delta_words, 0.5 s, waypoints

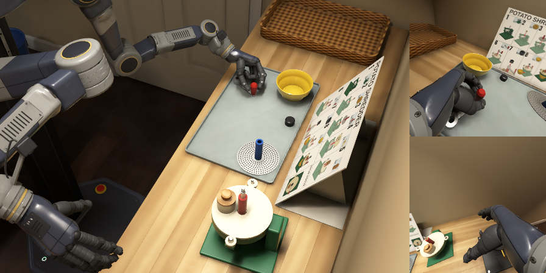R -209 777 434, 56 74 37, 55 0 -84, 96, tips 15 -12 123, 21 106 124, 4 106 125, -13 107 122, -28 104 102. L 129 1154 1166, 20 62 -76, -97 0 -25, 23, tips 15 -27 124, 24 -65 125, 7 -65 125, -10 -40 66, -22 -39 60. Base. Camera 1997, -2 77 64, 100 3 0

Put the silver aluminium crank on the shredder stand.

R right 0 L right 0 close 21t501488497i499508498m500507498r500500499l501500499 B500500500
